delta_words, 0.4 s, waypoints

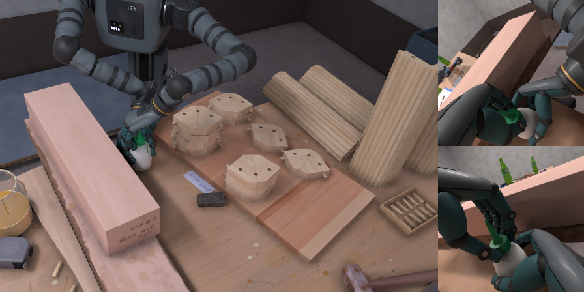R -137 877 896, 47 51 -72, -83 -2 -56, 46, tips 27 15 124, 25 75 126, 7 79 124, -10 44 55, -22 42 51. L -141 818 901, 0 100 1, 99 -1 11, 17, tips 29 -32 123, 20 -67 125, 3 -61 124, -12 -60 122, -28 -62 109. Camera 921, 7 67 74, 99 -10 0

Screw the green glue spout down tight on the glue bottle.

R down 11 away 6 tipaway 1 ccw 1 tipright 1 close 15t491531492i498485497m499485496r500500500l500500500 L left 1 near 4 cw 9 close 17t478475489i501522492m502508496r500500500l500500500
